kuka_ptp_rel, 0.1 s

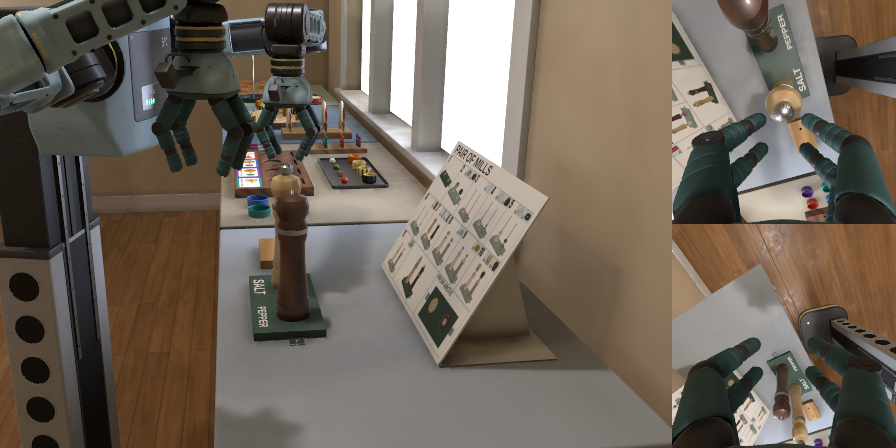R joints 117 95 -90 130 -74 112 51, 314 -361 342, 0 0 -100, -98 21 0, 48, tips 18 -32 131, 19 32 131, -19 32 131, -19 -32 131. L joints 94 27 -84 119 -83 95 -94, 346 32 273, 0 0 -100, -99 11 0, 36, tips 18 26 131, 19 -26 131, -19 -26 131, -19 26 131. Torso joints 752. Base. Camera 572 -1211 542, -10 95 -31, 99 11 1

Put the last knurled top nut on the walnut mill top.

R: GRIP(48.0)
L: GRIP(35.6)
